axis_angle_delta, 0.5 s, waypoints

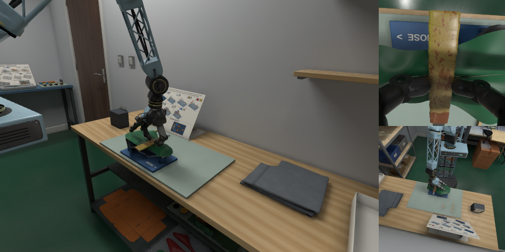R 573 -143 112, 1 12 -99, 13 98 12, 25, tips 0 -26 158, 30 126 155, 0 22 160, -30 120 161. Base. Camera -36 -726 514, 79 50 -36, 55 -84 4

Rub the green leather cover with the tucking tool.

position: -0.8 -5.8 -0.3; rotation: 0.23 0.65 -0.73 0.1; gripper: 1.0; thumb: 0.0 0.8 -0.3; index: 0.0 0.0 0.0; middle: 0.0 -1.2 -0.4; ring: 0.0 0.4 -0.3
base: 0.0 0.0 0.0
